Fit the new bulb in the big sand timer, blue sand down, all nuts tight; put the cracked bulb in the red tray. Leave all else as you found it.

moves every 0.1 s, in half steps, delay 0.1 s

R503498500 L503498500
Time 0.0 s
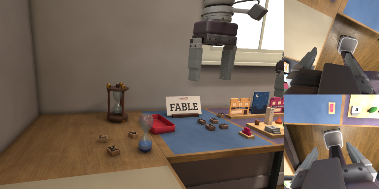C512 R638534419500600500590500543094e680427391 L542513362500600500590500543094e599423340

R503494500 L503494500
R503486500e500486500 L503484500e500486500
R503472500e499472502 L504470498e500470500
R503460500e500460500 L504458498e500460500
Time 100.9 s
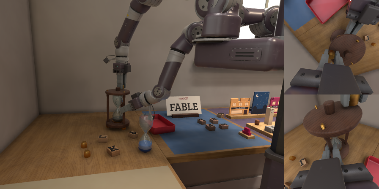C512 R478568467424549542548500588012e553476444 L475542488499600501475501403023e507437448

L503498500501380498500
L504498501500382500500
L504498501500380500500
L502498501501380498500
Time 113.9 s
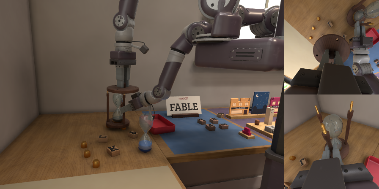C512 R478568467423549541547500588012e553476444 L484530417499600502552499586021e508407405

L531518376498430499500
L531536380498432499500
L529556392498438499500
L524584413497450500500
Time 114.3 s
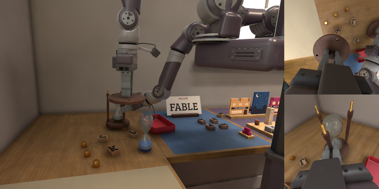C512 R478568467423549541547500588012e553476444 L489536391500600502503498600021e505412388

L519606439497466500500
L514620465497482500500
L508624486499492502500
L506618499
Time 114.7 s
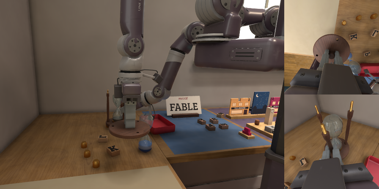C512 R478568467424550541547500588012e553476444 L492559380500600501482500598021e502436381

L504604501
L504584501
L503562500
L502542501
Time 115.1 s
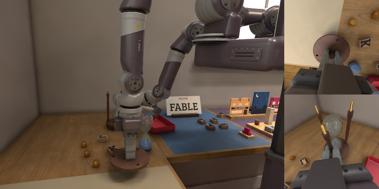C512 R478568467424550541547500588012e553476444 L492580380500600501481499598021e503455381

L502530501
L502522501
L503516500
L503508500
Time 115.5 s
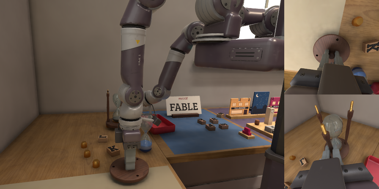C512 R478568467424550541547500588012e553476444 L492587380500600501481499598021e503461381

L500504500
hold
hold
L500506500500500500525
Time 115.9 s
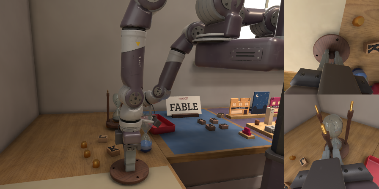C512 R478568467424550541547500588012e553476444 L492587380500600501481499598021e503461381

hold
hold
hold
L502496501
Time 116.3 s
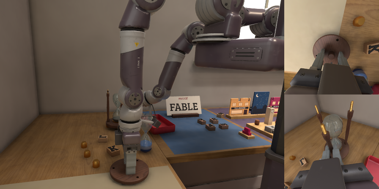C512 R478568467424550541547500588012e553476444 L492588380500600500481500598046e502461381

L502486501
L499466502
L501444506
L497432523500500500527
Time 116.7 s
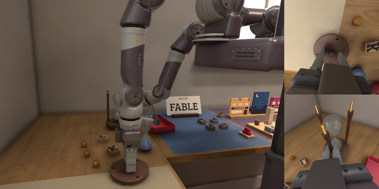C512 R478568467424549541547500588012e553476444 L492583380500600501481499598046e503455381

L488426549
L483424572
L481420588501498498500
L479420597
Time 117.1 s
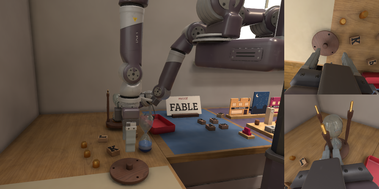C512 R478568467424549542548500588012e553476444 L490567391499600500481500598073e499438393

L478420599
L479430587
L486448565501498498500
L488460549
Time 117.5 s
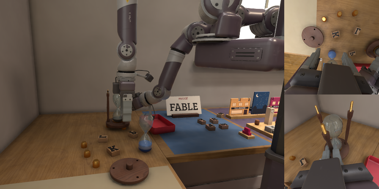C512 R478568467424549542548500588012e553476444 L486552410499600500480500598073e495424408

L489462544
L489464544
L490468543
L493474540
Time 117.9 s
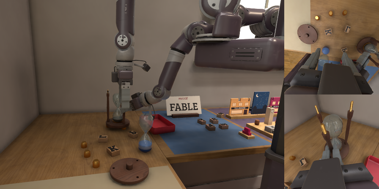C512 R478568467424549542548500588012e553476444 L483545420500600501479499598073e495418415

L495478534
L495478534
L495478534
L495478534
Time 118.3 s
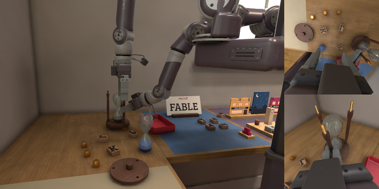C512 R478568467424549542548500588012e553476444 L482540427500600500479500598073e498414419

L491474548
L482462580500498500500
L477460606
L474468621
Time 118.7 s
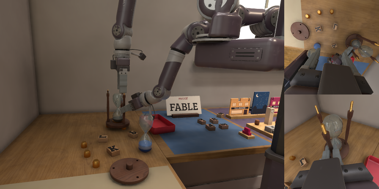C512 R478568467424549542548500588012e553476444 L479533440500600500478500598073e503412426

L473482622503498500500
L473498618
L477514603
L484530578
